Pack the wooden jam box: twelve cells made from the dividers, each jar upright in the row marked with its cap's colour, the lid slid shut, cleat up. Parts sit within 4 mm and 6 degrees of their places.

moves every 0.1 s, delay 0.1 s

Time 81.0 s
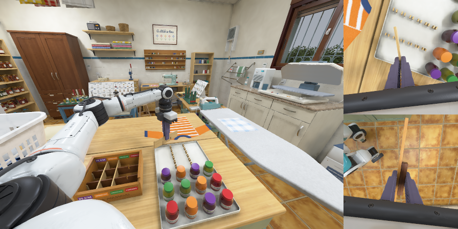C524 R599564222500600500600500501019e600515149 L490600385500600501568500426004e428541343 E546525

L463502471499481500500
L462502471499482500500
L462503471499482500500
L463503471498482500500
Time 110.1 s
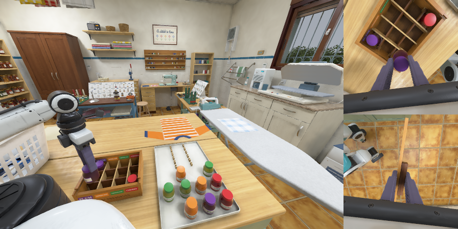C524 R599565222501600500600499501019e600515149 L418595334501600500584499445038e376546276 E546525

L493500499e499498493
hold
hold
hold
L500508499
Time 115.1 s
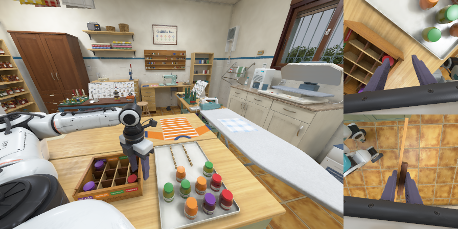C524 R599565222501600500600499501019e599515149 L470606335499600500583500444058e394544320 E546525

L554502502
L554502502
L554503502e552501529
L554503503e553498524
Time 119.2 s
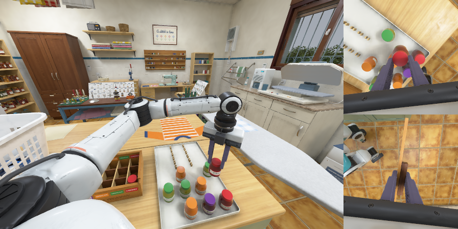C524 R599565222500600500600500501019e599514149 L543595340501600500583500444038e471540345 E546525

L447496513
L446500513
L446501513
L446501513e449501493
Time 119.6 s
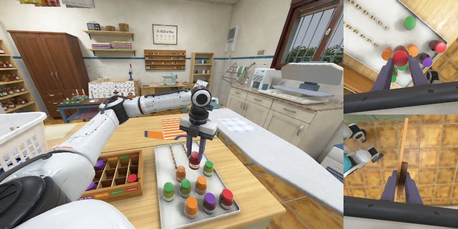C524 R599564222500600500600500501019e599514149 L521593346501600500583499444038e449540347 E546525

L446500513e449500489
L447500513
L447501513
L447500513
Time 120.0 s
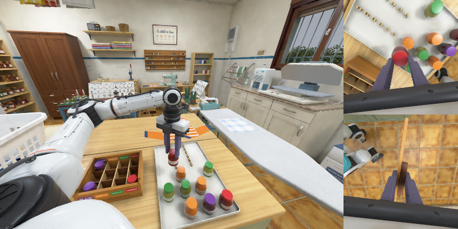C524 R599565222500600500600500501019e600515149 L497595352501600500583499444038e426542342 E546525

L446500513
L446500513
L447500514
L447500513
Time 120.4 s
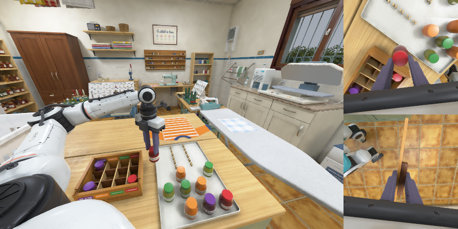C524 R599565222500600500600500501019e600515149 L474595358501600500582499443038e407543332 E546525

L448500513
L451500512
L463500509
L476500506e490503489
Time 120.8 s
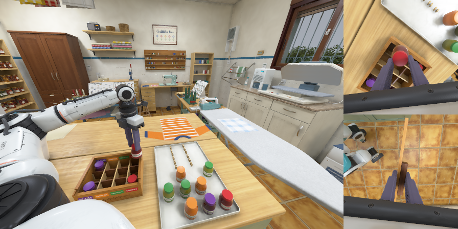C524 R599565222500600500600500501019e600515149 L452595363501600500583499444038e394544320 E546525

L489500503e496503496
Le499502500
hold
hold
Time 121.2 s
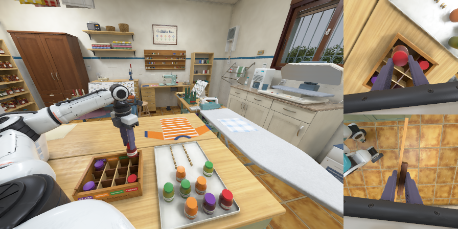C524 R599565222500600500600500501019e599514149 L448595364500600500583500444038e392544317 E546525

L501508501
L501517502
L502524503
L502527503
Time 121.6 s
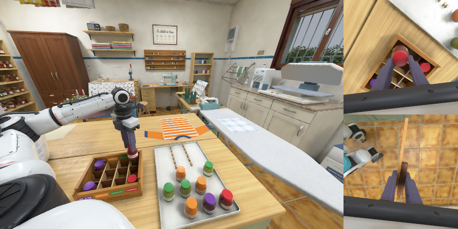C524 R599565222501600500600499501019e599514149 L448600365500600500583500444038e392544317 E546525

L501525502
L501521501
L500523500
L500526500
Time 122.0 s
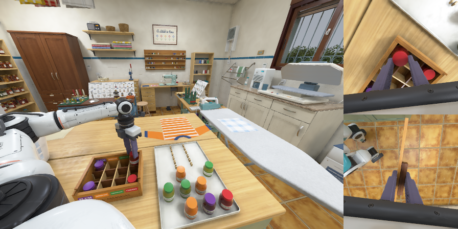C524 R599565222500600500600500501019e599514149 L449611366500600500583500444038e392544317 E546525

L500523500
L500515500
L500507500
hold
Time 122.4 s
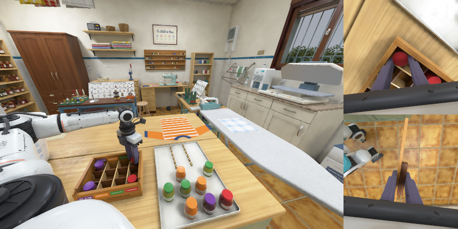C524 R599565222500600500600500501019e599514149 L449619366500600500583500444038e392544317 E546525

hold
hold
L500500500
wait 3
L500500500500500500510
L500500500500500500506
hold
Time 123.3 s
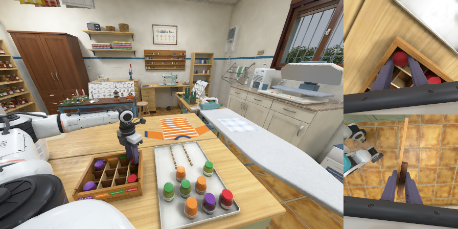C524 R599565222500600500600500501019e599514149 L449619366500600500583500444039e392544317 E546525

hold
hold
hold
L500497500
L500491500
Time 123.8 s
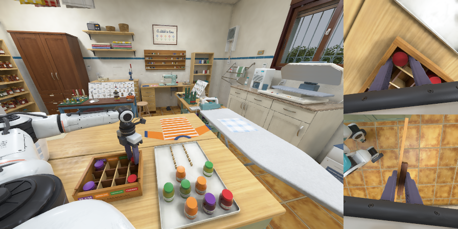C524 R599565222500600500600500501019e599514149 L449619366500600500583500444044e392544317 E546525

L500479499
L500464497500501500500
L508461492500503500514
L526475484500505500500
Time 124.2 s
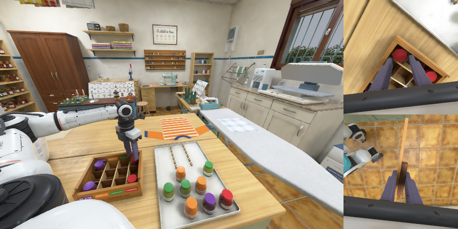C524 R599565222500600500600500501019e599514149 L449610365500600500582500443044e391543317 E546525

L541491478500506500500
L547500475499506501500
L548503475499506500500
L549504475500506499500
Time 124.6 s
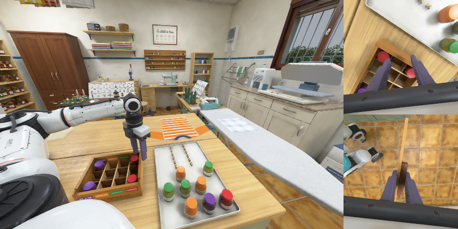C524 R599565222501600500600499501019e599514149 L464604357500600500577501437058e397544323 E546525

L548505474500506499500
L548504474499506500500
L548504475499506500500e540501527
L549504475500506499500e543500524
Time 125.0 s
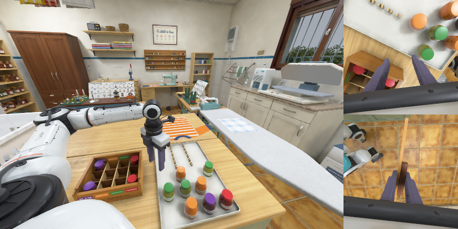C524 R599565222501600500600499501019e600514149 L485606345500600500571501430058e411545335 E546525

L548504475500506499500e546501521
L548504475500505499500
L548503475500505499500
L548503475499506500500
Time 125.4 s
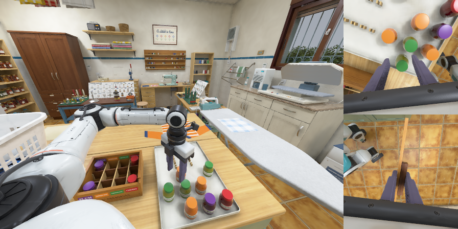C524 R599565222500600500600500501019e599514149 L506607334500600501565501424058e432546344 E546525

L547504475499506500500
L546504475500506499500e551501502
L541504478500505499500e544498499
L530502485500503499500e533499497
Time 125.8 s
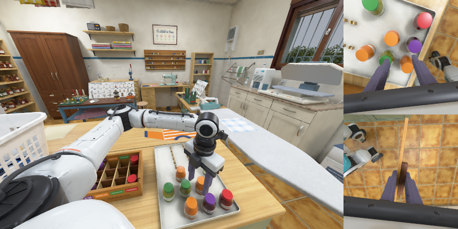C524 R599565222501600499600499501019e599514149 L527609323499600500558500419058e456547347 E546525

L517501491500502499500
L507500496
hold
hold
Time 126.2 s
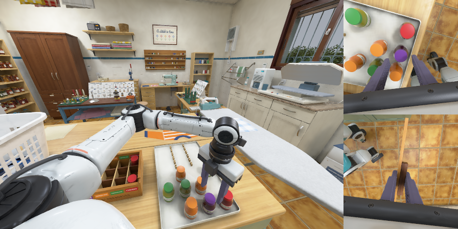C524 R599565222501600500600499501019e599514149 L535610318499600500555500417058e466547346 E546525

L500505501
L501511501
L501518501
L500523500
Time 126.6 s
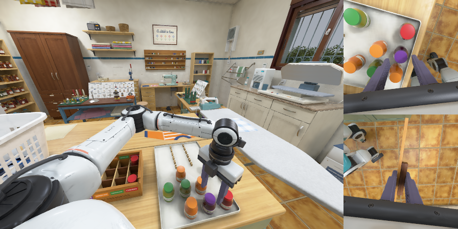C524 R599565222500600500600500501019e599514149 L536612318500600500555500417058e466548346 E546525

L500520500
L500514500
L500507500
hold
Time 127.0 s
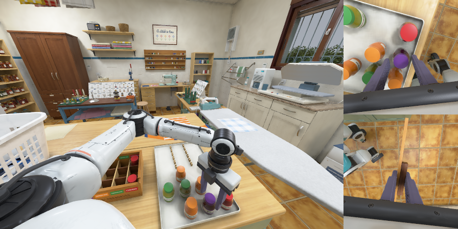C524 R599565222500600500600500501019e599514149 L536620318500600500555500417058e466552346 E546525

hold
L500499500500500500460
L500499500500500500460
L500500500500500500460
hold
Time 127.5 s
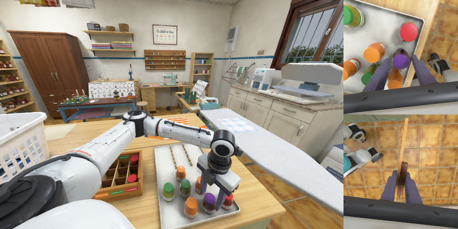C524 R599565222500600500600500501019e599514149 L536620318500600500555500417058e466552346 E546525

L500500500500500500460
L500500500500500500461
L500499500
L500492500
L500481500
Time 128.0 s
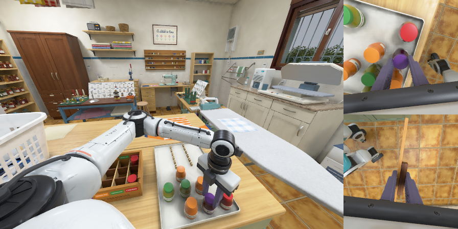C524 R599565222500600500600500501019e599514149 L536621318500600500555500417038e466552346 E546525

L500466500500501500500
L499454501
L491450502500503500500
L481455504500505500500e483477502
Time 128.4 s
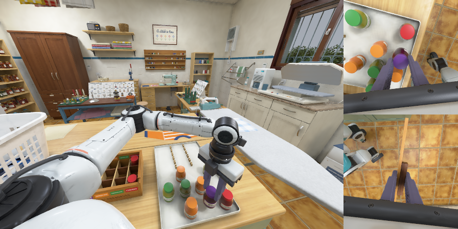C524 R599565222500600500600500501019e599514149 L536607318500600500554500416038e466547346 E546525

L466471507500505500500
L453487509500505500500
L447497511500505500500
L446500511500504501500
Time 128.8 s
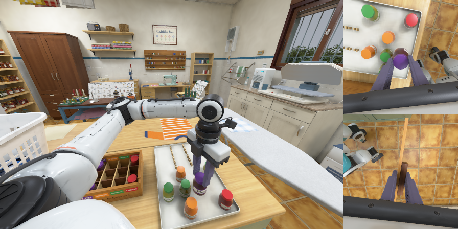C524 R599565222500600500600500501019e599515149 L522594321501600500548500412038e452541347 E546525

L446500511500504501500
L446501511500504501500
L446501511499504501500
L446501511500504501500
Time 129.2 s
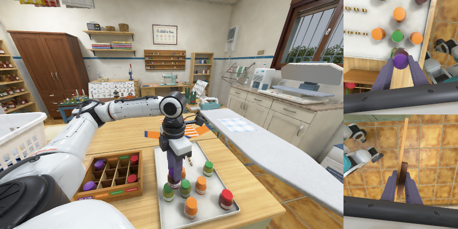C524 R599565222500600500600500501019e599515149 L499594326501600501542500409038e426543342 E546525

L446500511500505501500
L446500510500505501500
L446501510500504501500
L446501511500504501500e459502455
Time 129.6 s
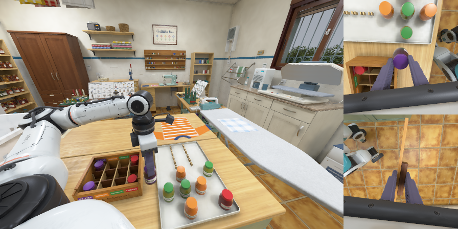C524 R599565222500600500600500501019e599515149 L475594331501600500536499407038e401543327 E546525

L446500511500504501500e464505454
L446500511500504501500e471506453
L447500511500504501500e475500454
L447500511500504501500e480489453
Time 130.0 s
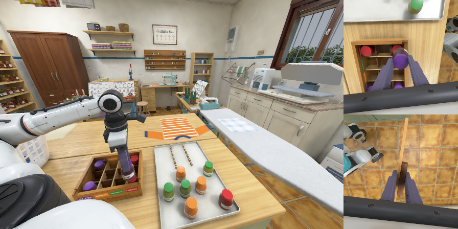C524 R599565222500600500600500501019e599515149 L452595336501600500530499405038e385545306 E546525

L447500512501505501500e485483456
L446500511501505501500e489492461
L448499511501504500500e493500469
L451500511500504500500e496500478
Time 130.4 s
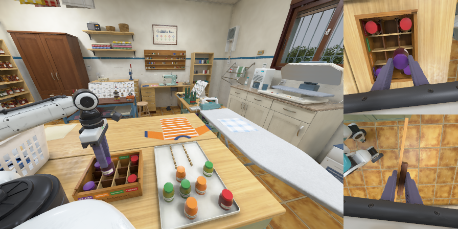C524 R599565222500600500600500501019e599515149 L428595341501600500524500403038e377541287 E546525

L463500508500503501500e498500487
L477500505
L489500502501501501500
hold
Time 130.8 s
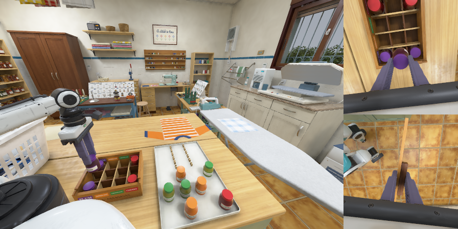C524 R599565222500600500600500501019e600514149 L412595345501600500520500402038e376541280 E546525

hold
hold
hold
L500508500
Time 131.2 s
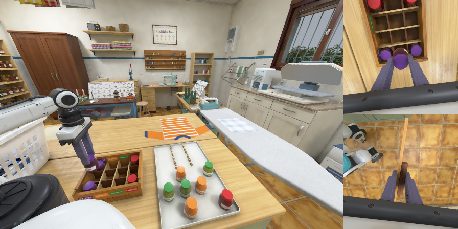C524 R599565222500600500600500501019e599514149 L411595345500600500519500402038e376541279 E546525

L499517500
L498523500
L498526500
L499524500
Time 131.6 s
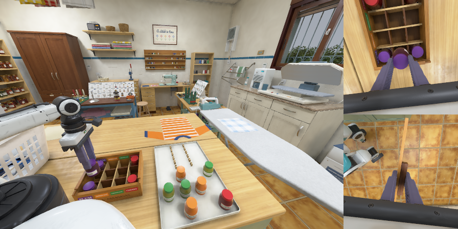C524 R599565222500600500600500501019e599514149 L410603345500600500519500402038e376542278 E546525

L499521500e500506500
L500523500
L500527500
L500523499
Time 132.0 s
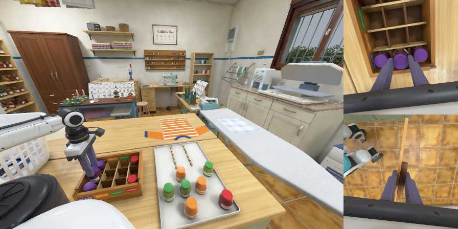C524 R599565222501600500600499501019e600515149 L410614345500600500519500402038e376544278 E546525

L500515499
L500507499
hold
hold
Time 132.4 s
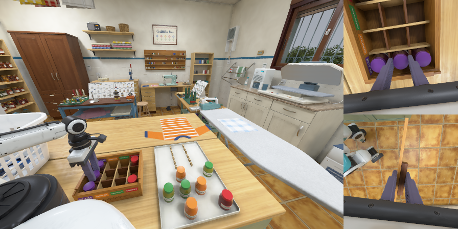C524 R599565222500600500600500501019e599515149 L410620345500600501519500402038e376544278 E546525

L499501500499500500510
L499501500499500501506
hold
hold
hold
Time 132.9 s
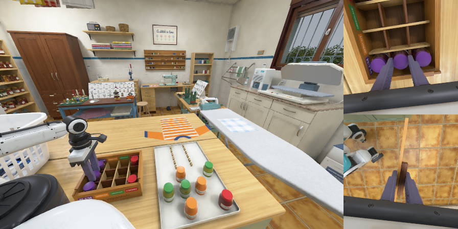C524 R599565222500600500600500501019e599515149 L410620345500600500519500402044e376544279 E546525

hold
L501498500
L501492500
L501483500
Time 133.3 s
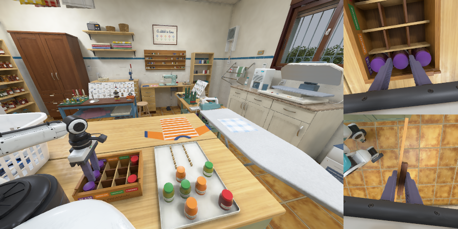C524 R599565222500600500600500501019e599515149 L410619345500600500519500402044e376544279 E546525

L502469501e500499499
Re499499500 L507459500500500499514e500499502
L525469497e502497511
L543486493e504498522
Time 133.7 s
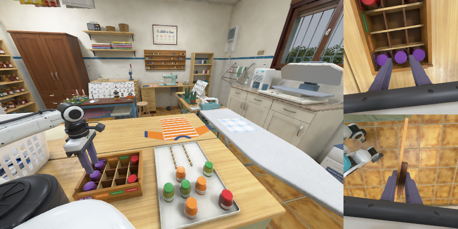C524 R599565222501600500600499501019e599514149 L413605345501600500519500402044e376543279 E546525

L552496492e505501528
L553501492
L553503492
L553503492
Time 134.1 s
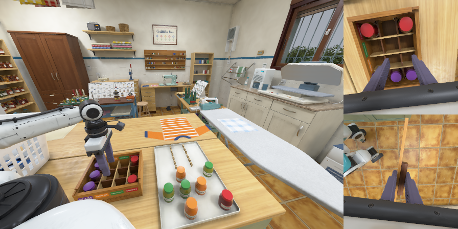C524 R599565222501600500600499501019e599514149 L435604341500600500519500402058e378543290 E546525

L554503491
L554503491
L553502492
L553502492
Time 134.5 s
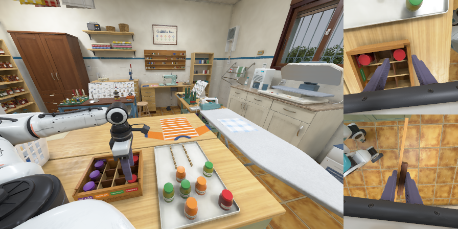C524 R599565222501600500600499501019e599514149 L458605337500600500519500402058e386542309 E546525

L553503492
L553502492
L553502492
L553503491
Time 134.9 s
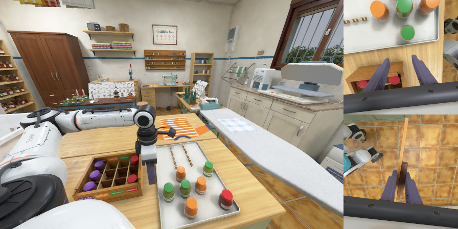C524 R599565222501600500600499501019e599514149 L482606333500600500519500402058e404545330 E546525

L553503491e555504530
L553502492
L553502492
L553503491
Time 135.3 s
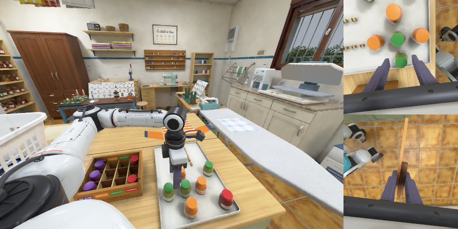C524 R599565222501600500600499501019e599514149 L505607329500600500519500402058e428547343 E546525

L553503492
L553502492
L553502492e553498500
L553503492e551498496
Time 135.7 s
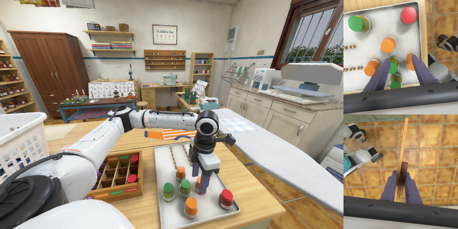C524 R599565222501600499600499501019e599514149 L528608325500600499519499402058e454548347 E546525

L552502493
L548502493
L536502495
L523501497
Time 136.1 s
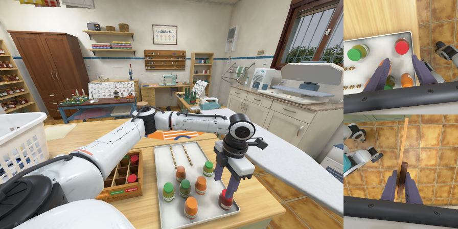C524 R599565222501600500600499501019e599514149 L549609322500600499519499402058e476548344 E546525

L510500499
L503500500
hold
hold
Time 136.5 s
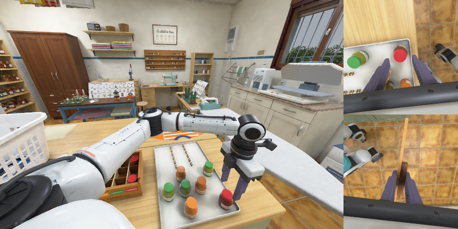C524 R599565222501600500600499501019e599514149 L554610321500600500519500402058e482548342 E546525

L500505501
L500511501
L500518501
L500523501
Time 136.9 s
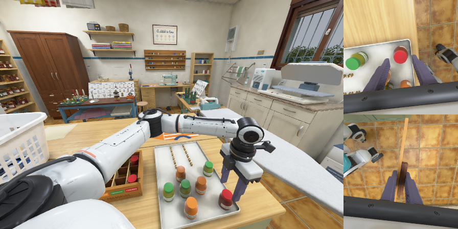C524 R599565222500600500600500501019e599514149 L554613321500600500519500402058e481550342 E546525

L500521501501501501500
L500514501
L500506500500500500500
hold
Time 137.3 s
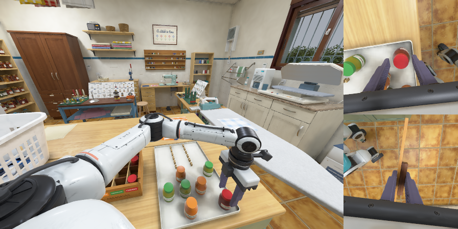C524 R599565222500600500600500501019e599514149 L554621322499600500518500402058e482553341 E546525

hold
L500500500500500500460
L500500500500500500460
L500500500500500500460
hold
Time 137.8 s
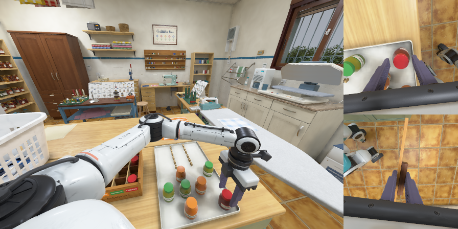C524 R599565222500600500600500501019e599514149 L554621322500600500519500402056e481554341 E546525

L500500500500500500460
L500500500500500500490
L500499500500500500490
L500491500500500500490
L500481500
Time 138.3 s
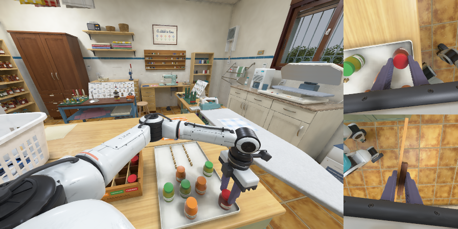C524 R599565222500600500600500501019e599514149 L554620322499600500519500402038e481554341 E546525

L500465500e499480502
L498453501
L491450503
L480456506
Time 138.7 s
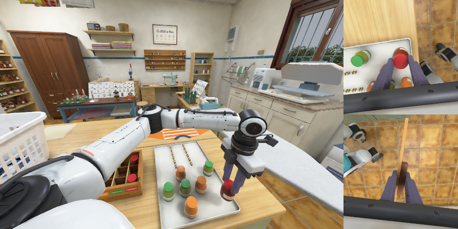C524 R599564222500600500600500501019e599514149 L553603322500600500519500402038e481546342 E546525

L464472510
L452487514
L447497516
L446500516e444501506
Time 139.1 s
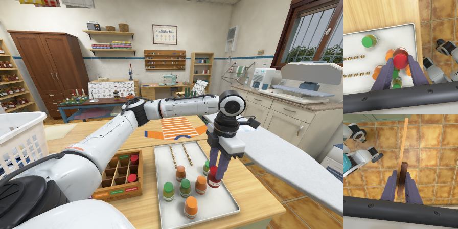C524 R599564222500600500600500501019e599514149 L537593327501600500519500402038e468541345 E546525

L446501515e443501502
Re501500500 L446501515e443502497
L445501516e444501492
L446501516
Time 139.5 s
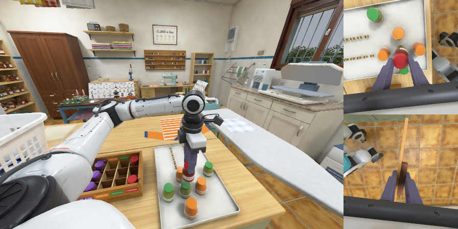C524 R599565222500600500600500501019e600514149 L513594334501600500519500402038e444543346 E546525

L446500516
L446500516
L446500516
L447500516
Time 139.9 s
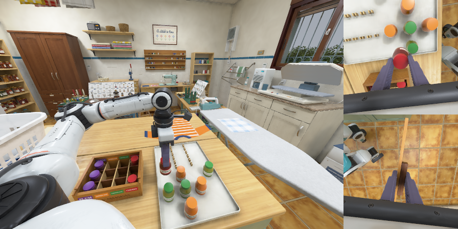C524 R599565222500600500600500501019e599514149 L490594341500600500519500402038e419543339 E546525

L447500516
L447500516
L447500515
L451500514
